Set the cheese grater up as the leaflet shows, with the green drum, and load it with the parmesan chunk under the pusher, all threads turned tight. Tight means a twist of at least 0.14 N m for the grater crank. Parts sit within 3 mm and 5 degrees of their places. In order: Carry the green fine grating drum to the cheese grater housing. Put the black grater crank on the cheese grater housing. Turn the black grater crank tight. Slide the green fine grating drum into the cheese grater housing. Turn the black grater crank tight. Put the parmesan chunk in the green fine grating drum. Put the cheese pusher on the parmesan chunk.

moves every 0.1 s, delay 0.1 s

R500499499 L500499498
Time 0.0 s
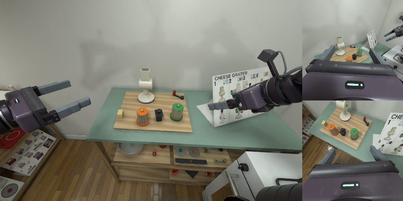C542 R562570329468574559588499548110e627556242 L450551319565512575576501434110e385599223

B503503496
B509509486
L498500500 B519517473
B528526461
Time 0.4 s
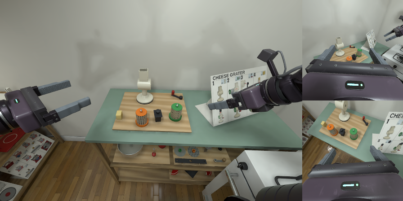C541 R562570330468574559588500548110e627556244 L449550320565512575576501435110e385599222

B536533450
R495500501 B542537442
B546539437
B548541435
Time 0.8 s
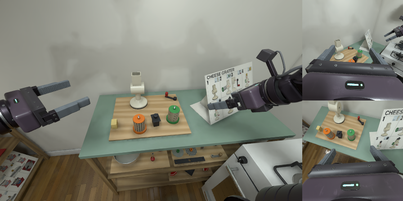C541 R562570330468574559588499548110e630556245 L449551320565512575576501435110e388599219

B547540436
B544538440
B539534446
B532528455
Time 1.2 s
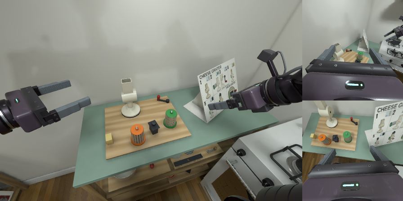C542 R563570329468574559588499548110e630556243 L450551319565512575576501434110e388598219

B524521466
B514513479
hold
hold
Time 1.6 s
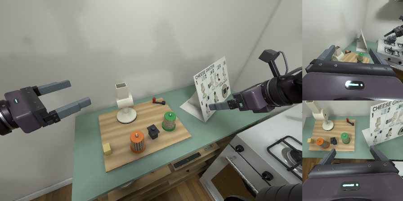C542 R563570329468574559588499548110e629557241 L450551319565512575575501434110e387598221

hold
hold
hold
hold
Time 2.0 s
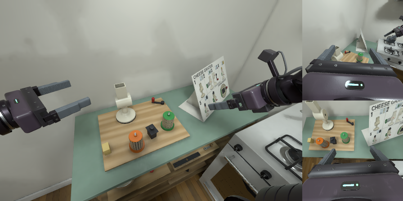C541 R562570329468574559588499548110e627557243 L449551319565512575576501434110e384599223

hold
hold
L501499497
hold
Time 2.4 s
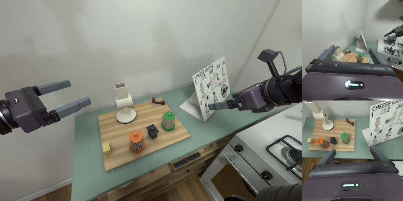C542 R562570329468574559588499548110e627556242 L450551319565512575576501434110e385598223

R499500501500500500482 L499501499499500499492
R496504507498500501500e501493507 L498505500495498494500
R492510513496500503500e501491513 L498510501490495489500
R488516518494501503500 L497515503485493484500e508510495
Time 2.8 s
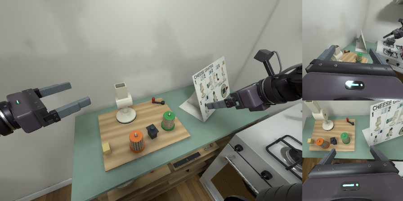C542 R561571332467575558588501548109e628555244 L449553320564512576577493436110e386599223

R485522520494502502500e500491531 L496520503481491480500e508513495
R480529519495503500500 L496524504479490477500
R475532517497504498500 L495523503478489476500
R473534514498505497500 L495524502478489476500
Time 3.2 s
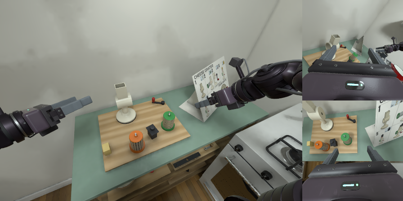C542 R554583340468579552589507545092e627552256 L447562322558516580575452455102e389605219

R473535512498506497500 L495525502478489476500
R472535512499506498500 L495525503478490476500
R473535511500506498500 L496525503477490476500
R474535510500507497500 L496525503477489476500e506506502
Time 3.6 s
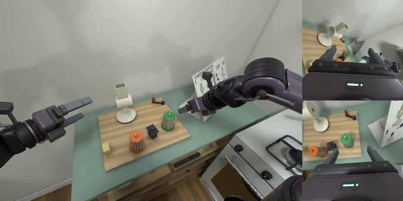C542 R542599347475582552593505537092e624552275 L445573323552524582555417489102e393608217

R475534509500506498500 L496525502478489476500e507507502
R478529507501505498500 L496525502478489475500e506506502
R482523505502505498500 L496525502477489475500e505504503
R487517503 L497524502478490476500
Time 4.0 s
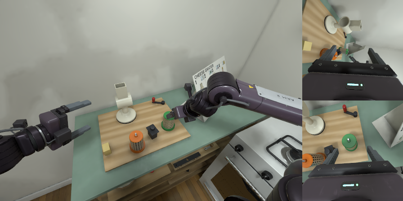C542 R532612351483582554596501528092e615558292 L444584325549533581519406527102e396611216

R491512502501502500500 L497524502478490476500
R494508501501502500500 L498525501477490476500e493494499
R496505500 L497524501478489476500e492493499
R498502499 L496522501479490478500e499500503
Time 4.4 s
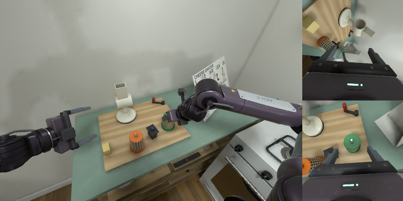C542 R528618352485582556597500525092e610561298 L443596326551542575480421558102e396611216

L498520501481491480500e498498503
L499516501485493484500e493493500
L499511500489495488500e495495500
L499506499493497492500
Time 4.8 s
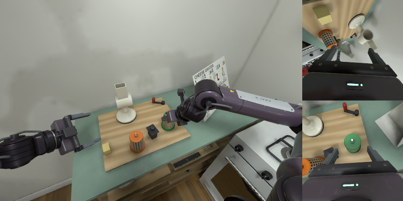C542 R528618352485582556597500525092e610562298 L442604327554546570453448571102e395610216

L499504499496498496500
L500502499498499498500
hold
hold
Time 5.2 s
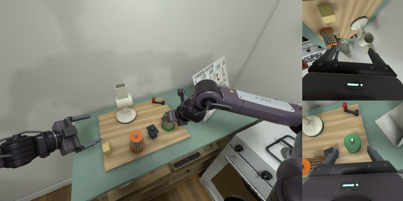C542 R528618352485582556597500525092e610562298 L442606328555547569448455572102e395610216

hold
hold
L500499498
R500498498 L500498498
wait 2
R500501500
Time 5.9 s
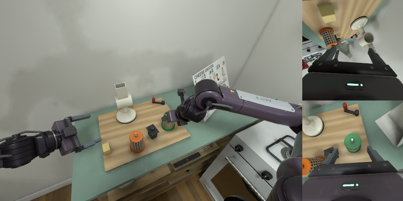C542 R528618352485582556597500525092e610562299 L442605327555547569448455572102e395610216

R499509506500501499500
R497518512
R495526517 L500500499
R495528519
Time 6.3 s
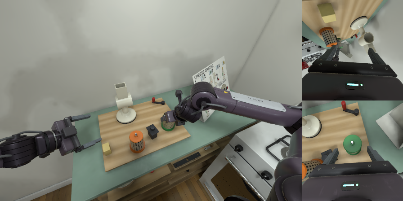C542 R527624356486582556597500524092e609563300 L442605327555547569448455572102e395610216

R496525517
R497520513
R498514508
R499509505
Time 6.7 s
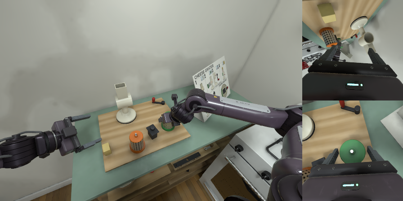C542 R525634363487582556597500524092e606568301 L442605327555547569448455572102e395610216

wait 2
R500499499
hold
R500499499500500500460
R500499499500500500460
